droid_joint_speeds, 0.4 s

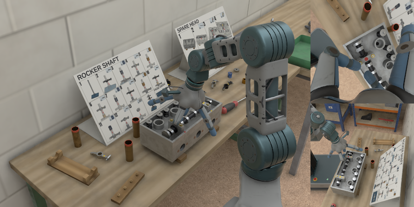R joints 76 -37 7 122 -14 40 58, 416 -331 155, 24 4 -97, 5 -100 -3, 17, tips 0 -17 127, 124 0 138, 0 19 127, -124 0 138. Torso joints 593. Base. Camera 34 570 908, 39 -72 -57, -89 -46 -1

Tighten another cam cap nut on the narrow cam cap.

[0.03, -0.02, 0.07, 0.05, 0.00, -0.14, -0.26, 0.96, 0.000, 0.006, -0.001, -0.007, 0.000, 0.006, 0.000, -0.008, -0.003, 0.006, 0.000, 0.005, 0.000, 0.000, 0.000, 0.000]
